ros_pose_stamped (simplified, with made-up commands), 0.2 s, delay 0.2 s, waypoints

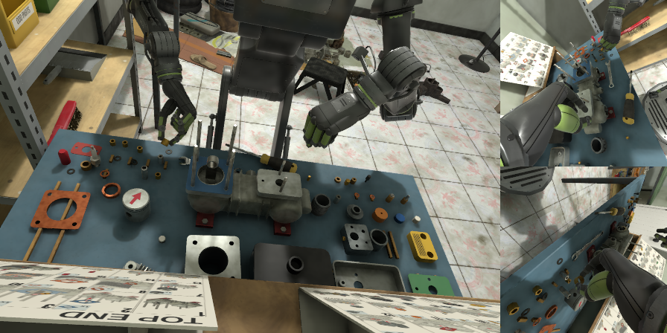R 305 -264 69, 75 -31 -59, 10 93 -36, 4, tips 15 34 124, 15 62 126, 7 45 62, -10 42 56, -22 42 51. L 369 74 183, 0 0 -100, -31 95 0, 1, tips 15 -35 125, 16 -58 125, 7 -43 74, -10 -40 66, -21 -39 60. Base. Camera 892 -154 662, -66 13 -74, -1 98 18
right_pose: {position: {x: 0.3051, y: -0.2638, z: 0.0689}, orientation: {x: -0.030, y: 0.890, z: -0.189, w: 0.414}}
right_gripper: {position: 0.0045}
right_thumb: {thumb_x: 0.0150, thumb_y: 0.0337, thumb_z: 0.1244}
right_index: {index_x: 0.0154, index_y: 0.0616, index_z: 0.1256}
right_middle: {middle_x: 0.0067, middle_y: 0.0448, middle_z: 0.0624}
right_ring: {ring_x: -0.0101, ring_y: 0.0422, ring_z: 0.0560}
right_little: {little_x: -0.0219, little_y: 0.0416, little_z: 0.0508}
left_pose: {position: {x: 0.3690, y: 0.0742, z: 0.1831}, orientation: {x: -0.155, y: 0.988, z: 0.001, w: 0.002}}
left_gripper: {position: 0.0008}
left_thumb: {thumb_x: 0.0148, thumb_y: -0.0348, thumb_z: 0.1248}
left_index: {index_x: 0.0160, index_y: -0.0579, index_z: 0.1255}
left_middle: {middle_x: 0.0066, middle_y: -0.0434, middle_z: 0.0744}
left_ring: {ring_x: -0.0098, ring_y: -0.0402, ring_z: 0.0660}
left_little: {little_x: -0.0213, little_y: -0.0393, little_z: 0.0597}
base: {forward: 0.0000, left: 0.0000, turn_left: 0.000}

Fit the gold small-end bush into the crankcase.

right_pose: {position: {x: 0.3224, y: -0.2244, z: 0.0927}, orientation: {x: -0.170, y: 0.792, z: -0.245, w: 0.533}}
right_gripper: {position: 0.0000}
right_thumb: {thumb_x: 0.0166, thumb_y: 0.0468, thumb_z: 0.1206}
right_index: {index_x: 0.0174, index_y: 0.0487, index_z: 0.1217}
right_middle: {middle_x: 0.0067, middle_y: 0.0450, middle_z: 0.0631}
right_ring: {ring_x: -0.0096, ring_y: 0.0409, ring_z: 0.0573}
right_little: {little_x: -0.0216, little_y: 0.0416, little_z: 0.0507}
left_pose: {position: {x: 0.3692, y: 0.0741, z: 0.1833}, orientation: {x: -0.155, y: 0.988, z: 0.002, w: 0.001}}
left_gripper: {position: 0.0020}
left_thumb: {thumb_x: 0.0148, thumb_y: -0.0347, thumb_z: 0.1247}
left_index: {index_x: 0.0159, index_y: -0.0576, index_z: 0.1255}
left_middle: {middle_x: 0.0066, middle_y: -0.0433, middle_z: 0.0736}
left_ring: {ring_x: -0.0099, ring_y: -0.0401, ring_z: 0.0652}
left_little: {little_x: -0.0209, little_y: -0.0395, little_z: 0.0588}
base: {forward: 0.0000, left: -0.0006, turn_left: 0.000}
